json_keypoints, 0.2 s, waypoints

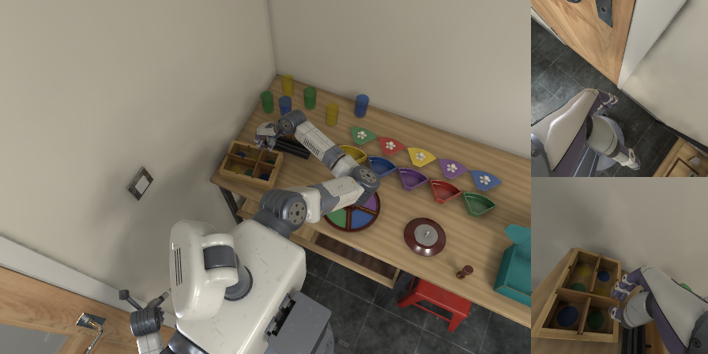R 368 -533 115, 2 19 -98, 100 -5 1, 15, tips 15 32 124, 24 62 125, 7 62 125, -10 40 66, -22 39 60. L 355 129 96, 12 -71 -70, -34 -69 64, 96, tips 15 12 123, 21 -106 124, 4 -106 125, -13 -107 122, -28 -104 102. Base. Camera -182 72 1430, 32 -33 -89, -84 -53 -10
{"right": {"points": [365.7, -556.6, 232.5, 350.3, -532.5, 114.7, 385.3, -534.4, 114.9], "thumb": [15.4, 31.8, 124.2], "index": [23.8, 61.5, 125.1], "middle": [6.6, 62.1, 125.4], "ring": [-10.0, 40.3, 65.7], "little": [-21.6, 38.9, 59.5]}, "left": {"points": [341.4, 213.8, 180.0, 335.5, 89.0, 133.5, 375.3, 168.8, 59.2], "thumb": [15.1, 12.0, 123.1], "index": [21.1, -105.6, 124.2], "middle": [4.0, -106.2, 125.3], "ring": [-12.6, -106.9, 121.5], "little": [-28.2, -104.4, 102.2]}, "base": [0.0, 0.0, 0.000]}

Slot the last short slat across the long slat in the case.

{"right": {"points": [354.3, -571.4, 235.1, 343.2, -545.2, 117.2, 377.2, -552.6, 117.5], "thumb": [15.4, 31.7, 124.2], "index": [24.2, 61.9, 125.0], "ring": [-10.0, 40.6, 65.7], "little": [-21.4, 38.9, 59.5]}}
